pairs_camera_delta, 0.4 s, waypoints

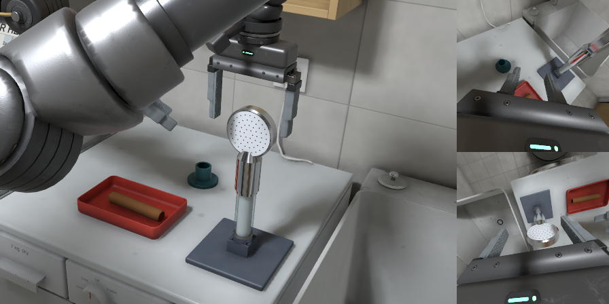R 32 -50 798, -6 89 46, -88 -26 39, 108. L -113 -65 972, 70 53 48, 24 46 -86, 50. Base. Camera 608, 6 -89 -46

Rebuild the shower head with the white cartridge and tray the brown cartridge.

R: position x=-7 y=-1 z=-55 rotation rx=+0.0 ry=-2.4 rz=-1.0 | L: position x=+0 y=+0 z=-1 | base forward=+0 left=+0 turn_left=+0.0
